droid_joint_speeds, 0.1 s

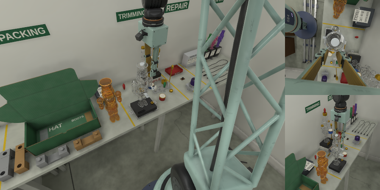R joints 19 16 123 0 41 -109, 565 -188 1034, 0 0 -100, 100 -1 0, 36. Torso joints 55. Camera 49 169 1486, 60 -36 -72, -51 -86 0

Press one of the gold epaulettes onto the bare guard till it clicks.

[0.00, -0.03, -0.04, 0.00, 0.07, 0.00, 0.80, 0.000]
